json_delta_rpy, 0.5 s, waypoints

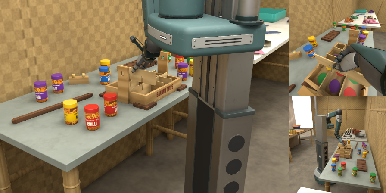R 86 -431 128, 51 -42 -75, -71 -70 -9, 0, tips 17 40 125, 21 53 123, 4 53 123. Base. Camera 475 952 572, -28 -89 -37, -95 30 -1

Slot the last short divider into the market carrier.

{"arm": {"position": {"x": 2.1, "y": -0.1, "z": -15.4}, "thumb": {"thumb_x": 2.8, "thumb_y": 27.2, "thumb_z": -12.2}, "index": {"index_x": -1.2, "index_y": -18.0, "index_z": -10.0}, "middle": {"middle_x": 0.7, "middle_y": -9.3, "middle_z": -5.4}}}
